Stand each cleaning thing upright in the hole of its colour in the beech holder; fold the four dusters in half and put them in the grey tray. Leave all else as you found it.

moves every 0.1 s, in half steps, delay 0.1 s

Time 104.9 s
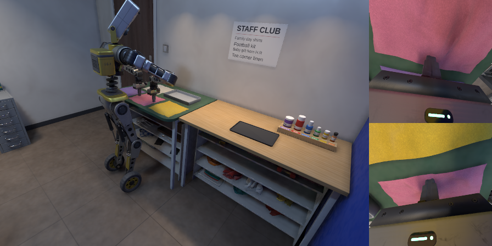C527 R439660650500600501437501423000e480589592 L400660684500600500437500422000e343591727

L499506502
hold
hold
hold
R502504501
hold
hold
R500506500
hold
hold
hold
R502504501
hold
hold
R500506500
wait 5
R502504501
hold
hold
R500506500
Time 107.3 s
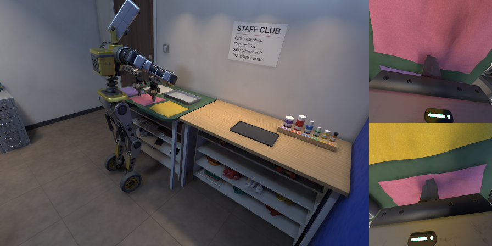C527 R439660650500600500437500423000e480589592 L400660684500600500437500422000e343591727

hold
hold
hold
hold
hold
R502504501
hold
hold
R500506500
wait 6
R502504501
hold
hold
R500506500
hold
hold
hold
hold
hold
R502504501
hold
hold
R500494500 L499496502
R501486498500500500530 L499488502502500501530
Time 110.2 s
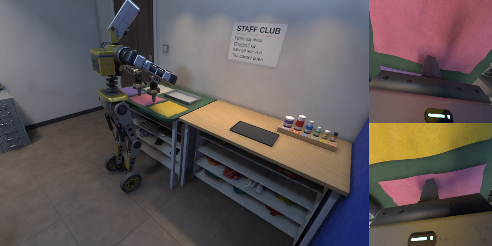C527 R439660650500600500437500423000e480589592 L399660684500600500437500422000e343590728

R502484501 L502486501
R500488500500500500540 L501488498500500500540
R500494500500500500534 L500494500500500500534
hold
